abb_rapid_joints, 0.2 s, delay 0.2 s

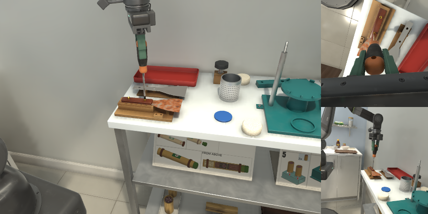R joints 7 29 81 0 70 -132, 533 -119 217, 0 0 -100, 81 59 0, 31. Torso joints 489. Base. Camera -61 -446 492, 74 34 -58, 39 -92 -5
MoveAbsJ [6.5,28.6,81.3,0.3,70.4,-132.5], vmax, fine, tool0;
g_MoveTo 30.9;
Set_torso [488.8];
Set_base [0.0,0.0,0.0];

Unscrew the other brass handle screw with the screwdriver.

MoveAbsJ [6.2,28.6,81.5,-0.2,69.9,-167.5], vmax, fine, tool0;
g_MoveTo 0.0;
Set_base [-0.2,0.0,0.0];
